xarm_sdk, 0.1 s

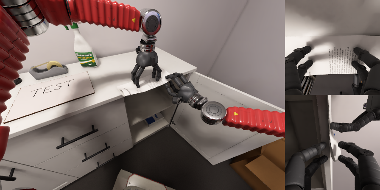R 623 0 827, 71 70 0, 0 0 100, 25, tips 18 -20 147, 18 20 146, -18 21 147, -18 -20 147. L 579 113 835, 0 0 -100, 71 -71 0, 94, tips 18 55 147, 18 -55 147, -18 -56 146, -18 55 147. Head 16 44. Camera 190 23 1118, 69 20 -70, 28 -96 0
right.set_servo_cartesian([623.4, -0.4, 827.2, 90.0, -0.1, 134.8])
right.set_gripper_position(166)
right.move_thumb(18.5, -20.2, 146.5)
right.move_index(18.4, 20.4, 146.4)
right.move_middle(-18.4, 20.7, 146.6)
right.move_ring(-18.4, -19.8, 146.7)
left.set_servo_cartesian([579.2, 113.5, 834.9, 179.9, 0.2, 44.9])
left.set_gripper_position(636)
left.move_thumb(18.2, 54.9, 146.6)
left.move_index(18.4, -55.4, 146.7)
left.move_middle(-18.4, -55.6, 146.4)
left.move_ring(-18.4, 55.4, 147.0)
head.move(16.0, 44.1)

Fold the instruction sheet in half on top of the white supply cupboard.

right.set_servo_cartesian([625.0, 0.7, 825.6, 90.0, -0.1, 134.8])
right.set_gripper_position(105)
right.move_thumb(18.5, -15.3, 146.5)
right.move_index(18.4, 15.9, 146.4)
right.move_middle(-18.4, 16.4, 146.6)
right.move_ring(-18.4, -15.5, 146.7)
left.set_servo_cartesian([579.3, 113.1, 831.1, 180.0, 0.2, 44.8])
left.set_gripper_position(637)
left.move_thumb(18.2, 54.8, 146.6)
left.move_index(18.4, -56.2, 147.0)
left.move_middle(-18.4, -54.4, 146.5)
left.move_ring(-18.4, 58.8, 146.6)
